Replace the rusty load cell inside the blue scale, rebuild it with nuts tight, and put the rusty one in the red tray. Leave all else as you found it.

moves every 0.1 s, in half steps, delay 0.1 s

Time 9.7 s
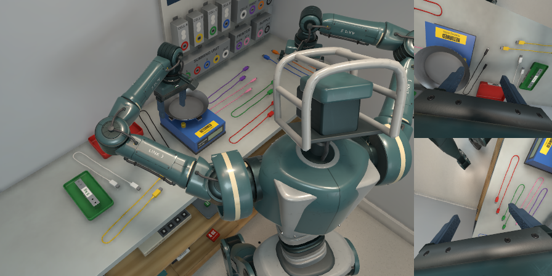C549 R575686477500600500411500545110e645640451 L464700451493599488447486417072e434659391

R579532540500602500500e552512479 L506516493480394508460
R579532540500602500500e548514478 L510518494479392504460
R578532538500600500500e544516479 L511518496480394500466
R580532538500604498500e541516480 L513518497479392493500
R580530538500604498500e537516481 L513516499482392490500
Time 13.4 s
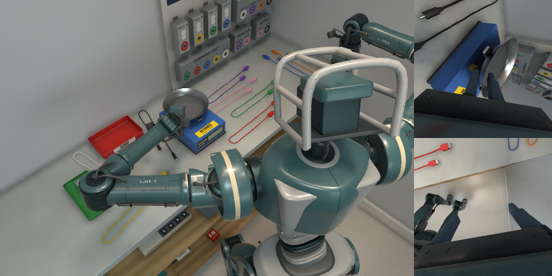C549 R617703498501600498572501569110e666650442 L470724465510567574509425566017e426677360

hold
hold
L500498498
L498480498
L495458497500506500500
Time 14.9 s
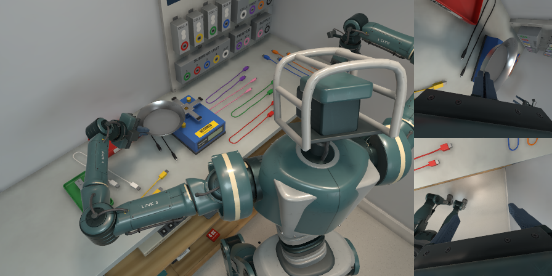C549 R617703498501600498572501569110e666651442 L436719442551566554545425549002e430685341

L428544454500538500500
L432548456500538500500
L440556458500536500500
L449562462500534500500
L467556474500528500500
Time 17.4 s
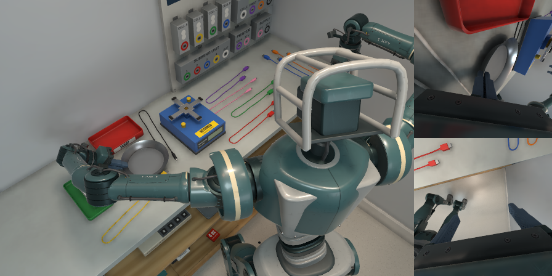C549 R617703498501600498572501569110e666651442 L417749429570566528561425525002e426681364

hold
hold
hold
L495502497
L483490492
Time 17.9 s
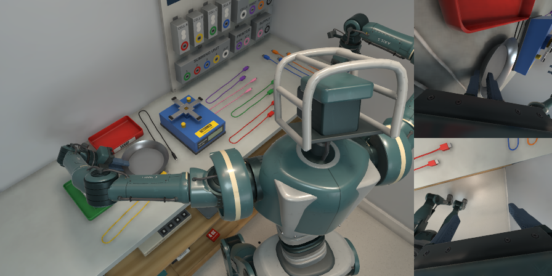C549 R617704498501600498572501569110e666651442 L418749429569566528561425525017e426681364

L467472484
L454450484498500502500
L460440487497498505500
L501444515493494513500
L546454541492490519500
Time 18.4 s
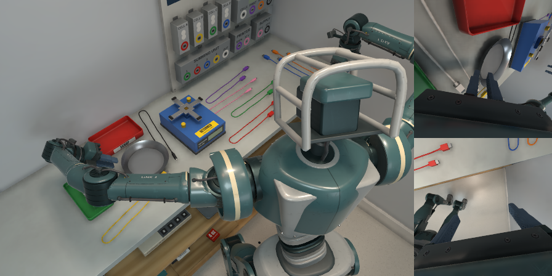C549 R617703498501600498572501569110e666651442 L409738426567569528563428528017e426680364

L573464557491488523500
L579470560489488524500
L579476560487488524500
L579478558487488522500
L581478559487488522500
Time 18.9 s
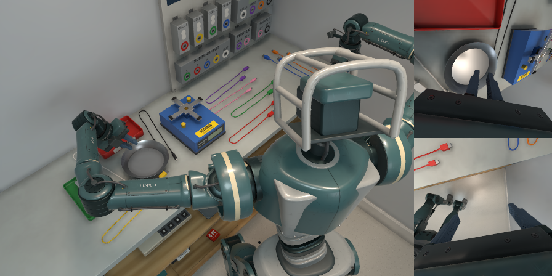C549 R617703498501600498572501569110e666651442 L428730441548584526573446541017e427678356

L583478559487488522500
L581480559487488522500
L583480559485488521500
L582482557486488519500
L582482557486488519500e524452595
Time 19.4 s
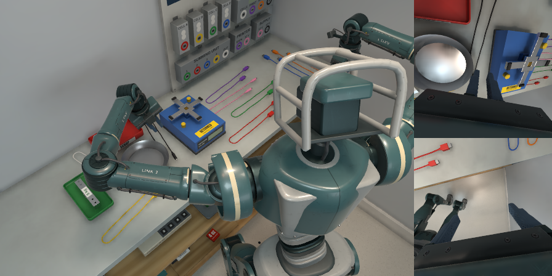C549 R617703498501600498572501569110e666651442 L450725457527595518577468554017e427671370

L584482557483486521500e535446602
L582482557483486521500e548448609
L580486554484488519500e557456605
L577488552484490517500e565462598
L561492540487492513500
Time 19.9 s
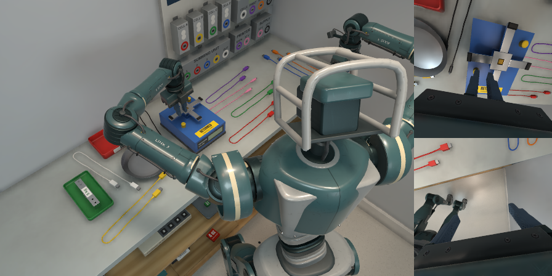C549 R617703498501600498572501569110e666651442 L471720472507600505574492566017e437658397

L541494527492494508500
L519498514
L507502506
L500502500500500500500
hold
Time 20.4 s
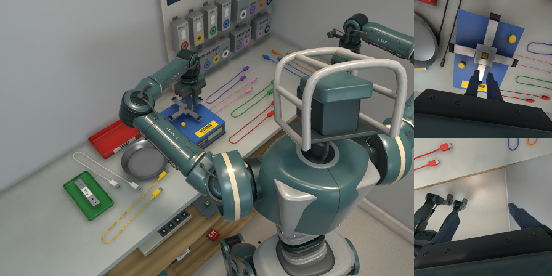C549 R617703498501600498572501569110e666651442 L479720477501600499572499569017e446655410

hold
L498526498500502502521
L497552495501502504500
L497558495501502504500
L498544498
L498526500
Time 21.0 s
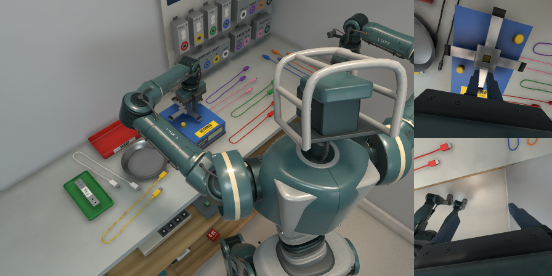C549 R617703498501600498572501569110e666651442 L478727476499600500573501568017e446658410

hold
hold
hold
hold
L500500500500500500500
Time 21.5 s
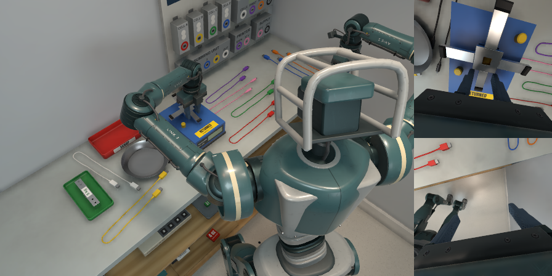C549 R617704498501600498572501569110e666651442 L478731476498600500573501568038e446659411

hold
L502498500
hold
L500500500500500500462
hold
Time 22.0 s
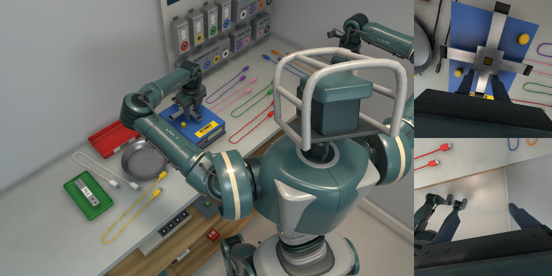C549 R617703498501600498572501569110e666651442 L478731476498600500573501568038e446659411

hold
hold
hold
hold
L500496500
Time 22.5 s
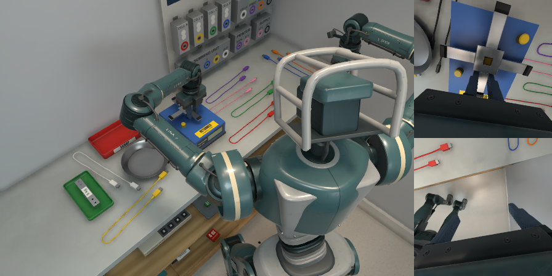C549 R617703498501600498572501569110e666651442 L478731476498600500573501568019e446659411

L502476500
L497454495
L473454465
L443470432
L427490414498500498500
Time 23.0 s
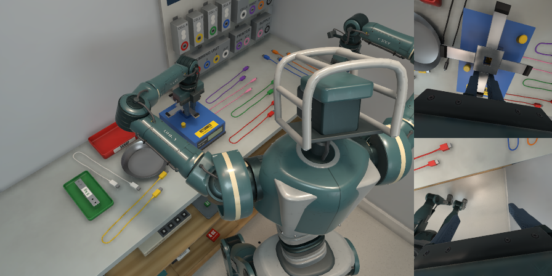C549 R617704498501600498572501569110e666651442 L475723471498600500573501568019e444656407

L426504410e446514402
L427516410e454522402
L427522410
L429530413
L429534415498498500500
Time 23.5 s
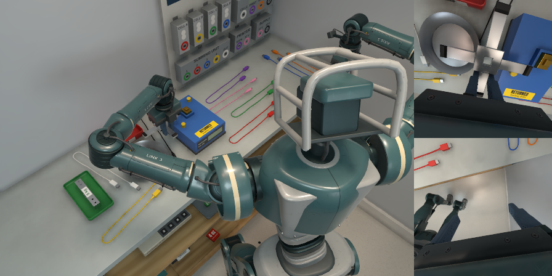C549 R617704498501600498572501569110e666651442 L455726448500600499573501568019e430662381

L432542418
L437552423
L458568450
L482574480
L497562495
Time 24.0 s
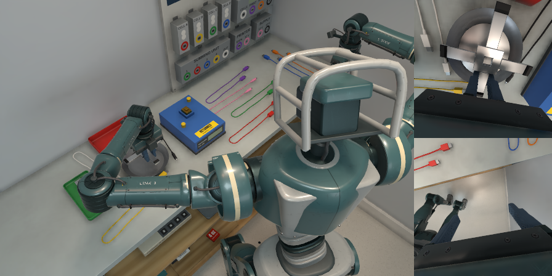C549 R617703497501600498572501569110e666651442 L441742430500600499573501569019e427676358

L500540500
L500518500
hold
hold
hold
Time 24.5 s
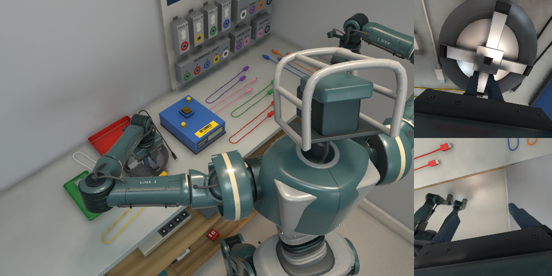C549 R617703498501600498572501569110e666651442 L441748430500600499573500569019e427677358

L500502500
L500504502
hold
L500504500
hold
hold
L500506500498500500521
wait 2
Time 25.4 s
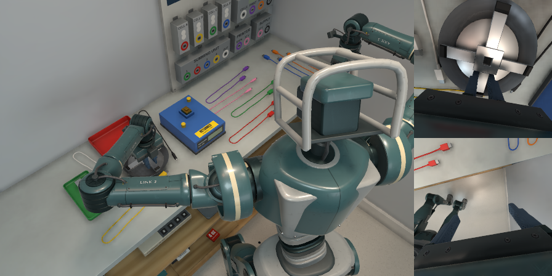C549 R617703498501600498572501569110e666651442 L441749430500600499573500569030e427677358

hold
hold
hold
L500486500
L500460500
L507434508
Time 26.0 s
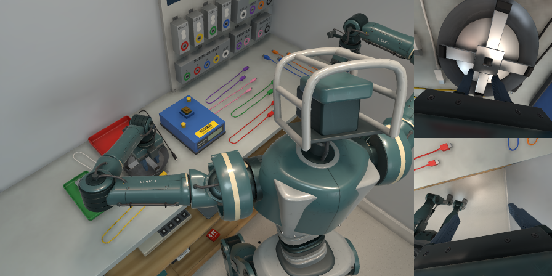C549 R617703498501600498572501569110e666651442 L441747430500600499573501569040e427677358

L512416519
L524418540
L539434566
L551450585500500500500
L554460590
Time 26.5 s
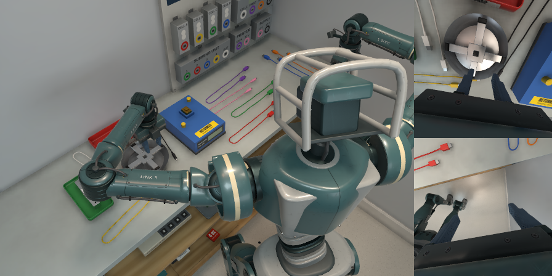C549 R617703498501600498572501569110e666651442 L447727440500600499573501569040e428668371

L554464590
L556468592
L556474592
L556478592
L555482594
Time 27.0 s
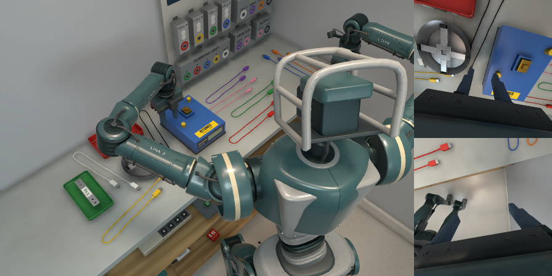C549 R617703498501600498572501569110e666651442 L461719465500600498573501569040e437659398

L555494594
L545518575
L526554542
L507568514
L500560502
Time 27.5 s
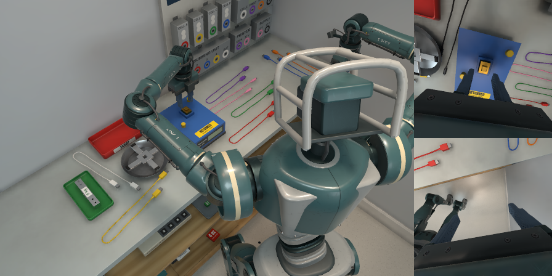C549 R617704498501600498572501569110e666651442 L472722483500600498573501569040e447661413

L498538500
hold
hold
hold
L498502500500500500460
hold
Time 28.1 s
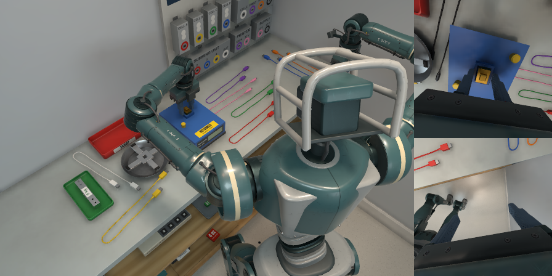C549 R617703498501600498572501569110e666651442 L472731483500600499573501569040e447664414

hold
hold
hold
hold
L500498500
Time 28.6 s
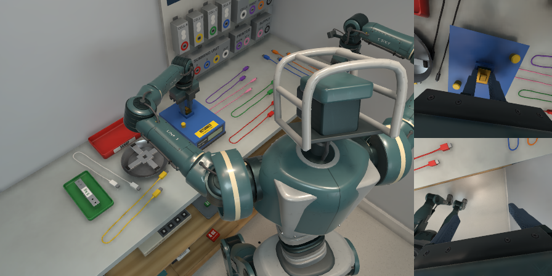C549 R617703498501600498572501569110e666651442 L472731483500600499573501569025e446664414

L500482500
L500458500
L500424498
L506408493
L522424464
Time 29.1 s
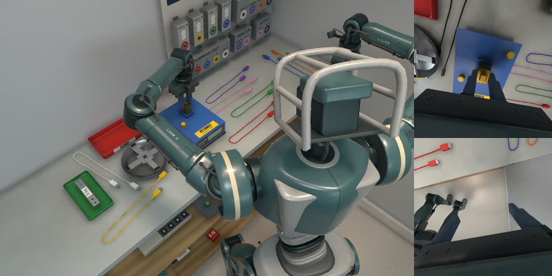C549 R617703498501600498572501569110e666651442 L472718483500600499573501569025e447659412

L538456429
L549488408e468482448
L552504403e470490450
L552518405e473496455
L551528407
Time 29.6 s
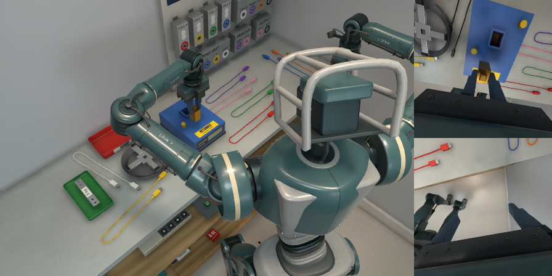C549 R617703498501600498572501569110e666651442 L483713463499600499573501569025e441655403

L549540408
L547552414
L537568432
L527580451
L514584472e496526509
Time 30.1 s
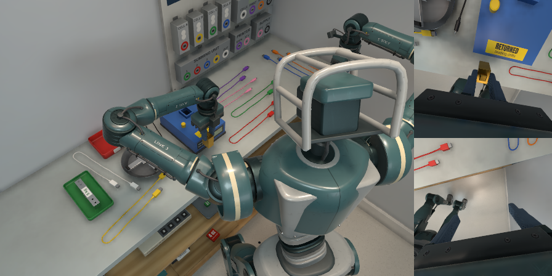C549 R617703498501600498572501569110e666651442 L494727442499600499573501569025e437658396

L504576491e501524515
L500558498
L500538500
L500518500
hold
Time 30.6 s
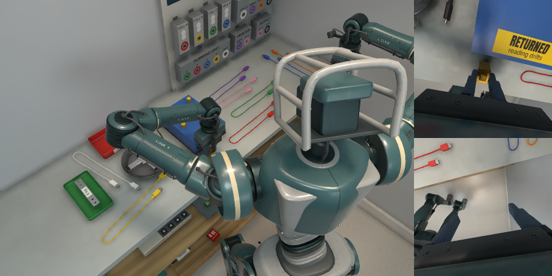C549 R617703497501600498572501569110e666651442 L495742440500600499573501569025e437664399

hold
L500508502502500500510
hold
hold
L500498500
L500494498
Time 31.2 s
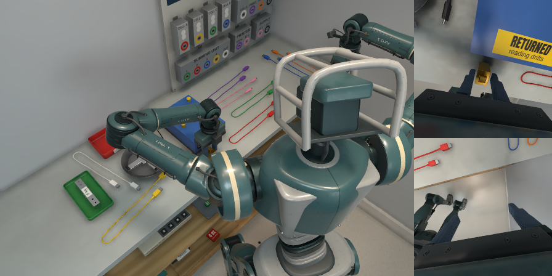C549 R617704498501600498572501569110e666651442 L495743440500600499573501569035e437665399

L500472500
L499448506
L490432528
L482432555
L472444580e517476518
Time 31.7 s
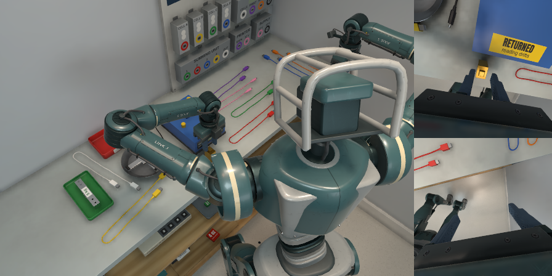C549 R617703497501600498572501569110e666651442 L494732444500600500573500569035e437660398

L467460593e522482529
L464472599
L466476601500500500500
L466482601
L463486603
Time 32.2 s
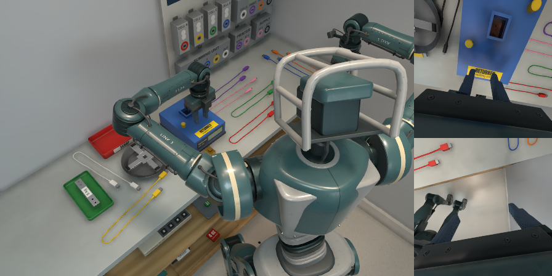C549 R617703498501600498572501569110e666651442 L486723466500600499573501569035e442658406

L463488604
L463492604
L464504601
L465518595
L476544562
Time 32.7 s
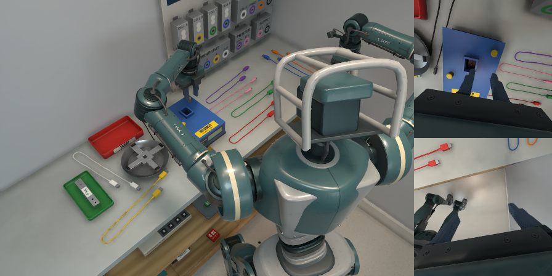C549 R617703498501600498572501569110e666651442 L475721496501600499573501569035e459664425

L490566528
L496564507
L498548502
L500526500
hold
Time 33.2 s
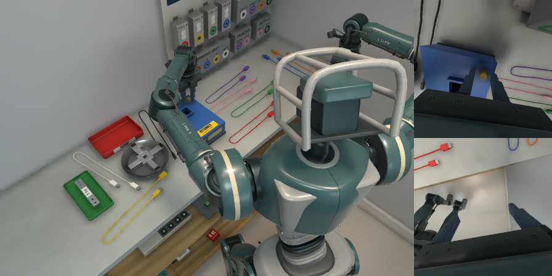C549 R617703498501600498572501569110e666651442 L473733502500600499573501569035e462670428

hold
L500500500500500500465
hold
hold
hold
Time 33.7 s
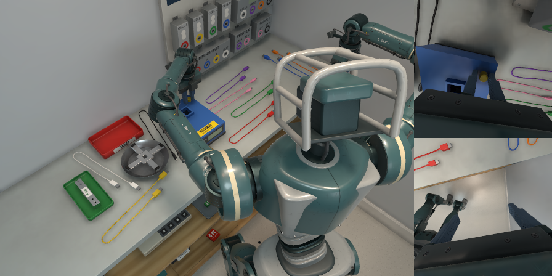C549 R617703498501600498572501569110e666651442 L474734502500600500573500569018e461671428

hold
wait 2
L498490500
L500480500
L500468500
L500458500
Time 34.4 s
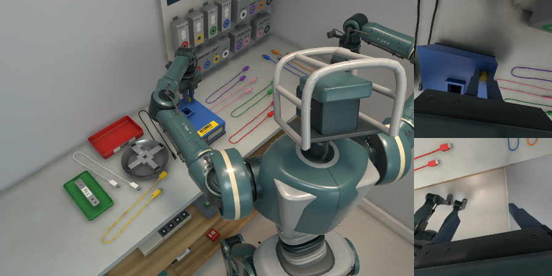C549 R617704498501600498572501569110e666651442 L473733502500600499573501569017e462671428

L505468495
L510470490e496472491
L527472463e475468476
L545482434e457470462
L557494416
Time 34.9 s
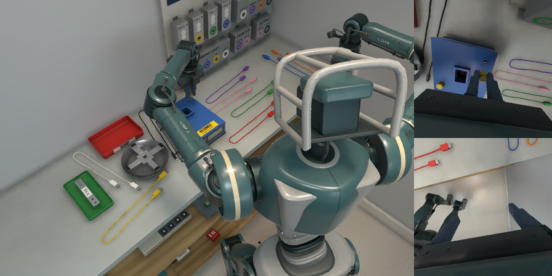C549 R617703498501600498572501569110e666651442 L477724496500600500573501569017e459664425

L560506413
L560512413
L560518413
L560522415
L560528415
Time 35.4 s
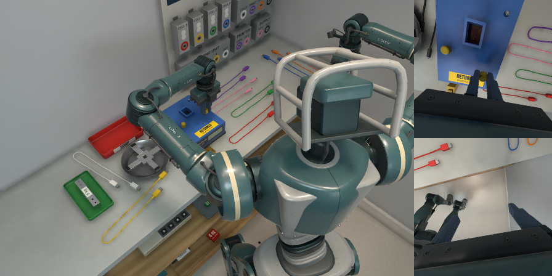C549 R617703498501600498572501569110e666651442 L493727473500600500573501569017e449660415

L559534417e495496493
L554542420e498498498
L545556434
L531572453
L516578475
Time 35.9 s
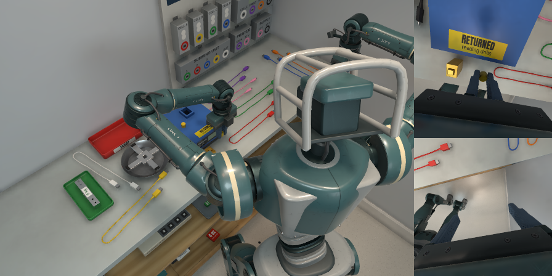C549 R617703498501600498572501569110e666651442 L507740453500600499573501569017e448661414

L506572491
L500556498
L500538500
L500520502
hold
